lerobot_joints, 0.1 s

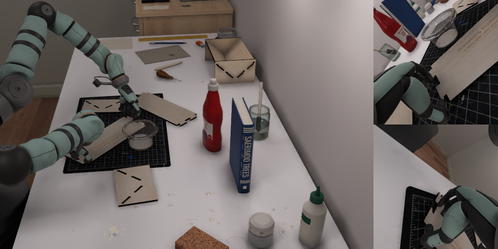R joints 113 -2 -84 68 -66 71 68, 303 258 15, 6 24 -97, -97 24 0, 27, tips 13 12 91, 13 66 91, 5 36 63. L joints 52 134 -91 109 -4 36 81, 321 555 15, -2 -9 -100, -97 24 -1, 26, tips 13 -13 90, 13 -66 91, 5 -37 62. Torso joints 150. Camera 1061 -693 847, -33 79 -52, 93 37 -1
{"right_j1.pos": 112.9, "right_j2.pos": -2.0, "right_j3.pos": -84.3, "right_j4.pos": 67.9, "right_j5.pos": -66.1, "right_j6.pos": 70.8, "right_j7.pos": 68.2, "right_grip.pos": 33, "right_thumb_x.pos": 13.3, "right_thumb_y.pos": 11.8, "right_thumb_z.pos": 90.5, "right_index_x.pos": 13.1, "right_index_y.pos": 66.3, "right_index_z.pos": 91.2, "right_middle_x.pos": 5.3, "right_middle_y.pos": 36.3, "right_middle_z.pos": 62.6, "left_j1.pos": 52.5, "left_j2.pos": 134.0, "left_j3.pos": -90.6, "left_j4.pos": 108.7, "left_j5.pos": -4.4, "left_j6.pos": 36.3, "left_j7.pos": 81.1, "left_grip.pos": 32, "left_thumb_x.pos": 12.9, "left_thumb_y.pos": -12.7, "left_thumb_z.pos": 90.5, "left_index_x.pos": 13.2, "left_index_y.pos": -65.9, "left_index_z.pos": 91.2, "left_middle_x.pos": 5.5, "left_middle_y.pos": -36.7, "left_middle_z.pos": 62.5, "t1.pos": 150.0}

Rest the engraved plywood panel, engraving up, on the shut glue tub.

{"right_j1.pos": 112.1, "right_j2.pos": -2.4, "right_j3.pos": -84.9, "right_j4.pos": 67.7, "right_j5.pos": -66.4, "right_j6.pos": 70.2, "right_j7.pos": 68.0, "right_grip.pos": 33, "right_thumb_x.pos": 13.3, "right_thumb_y.pos": 11.6, "right_thumb_z.pos": 90.5, "right_index_x.pos": 13.6, "right_index_y.pos": 66.2, "right_index_z.pos": 90.6, "right_middle_x.pos": 4.5, "right_middle_y.pos": 36.3, "right_middle_z.pos": 62.7, "left_j1.pos": 52.8, "left_j2.pos": 133.1, "left_j3.pos": -91.6, "left_j4.pos": 108.9, "left_j5.pos": -3.4, "left_j6.pos": 34.3, "left_j7.pos": 80.7, "left_grip.pos": 29, "left_thumb_x.pos": 12.9, "left_thumb_y.pos": -13.7, "left_thumb_z.pos": 90.5, "left_index_x.pos": 13.2, "left_index_y.pos": -64.9, "left_index_z.pos": 91.2, "left_middle_x.pos": 4.5, "left_middle_y.pos": -36.7, "left_middle_z.pos": 62.5, "t1.pos": 150.0}
